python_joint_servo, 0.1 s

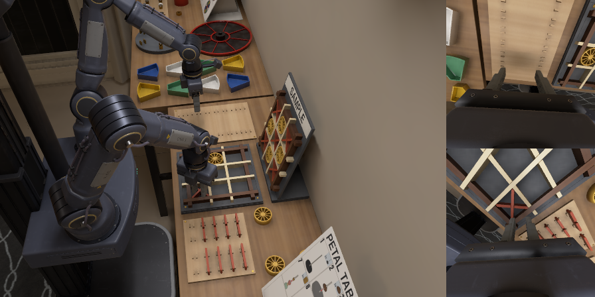R joints -17 31 6 117 -32 44 -7, 377 -90 63, 0 0 -100, 82 -58 0, 22. L joints 4 16 0 112 -25 53 13, 401 274 112, 0 0 -100, 4 -100 0, 64. Torso joints 433. Base. Camera 372 -904 1073, 7 69 -72, 99 -13 -3
right.servo_j([-0.296, 0.544, 0.105, 2.043, -0.551, 0.772, -0.128])
right.gripper.move(0.022)
left.servo_j([0.076, 0.283, -0.006, 1.948, -0.442, 0.929, 0.233])
left.gripper.move(0.064)
torso.move(0.433)
base.move(0.000, 0.000, 0.000)

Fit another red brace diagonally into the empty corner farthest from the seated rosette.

right.servo_j([-0.202, 0.510, 0.128, 2.072, -0.583, 0.766, -0.331])
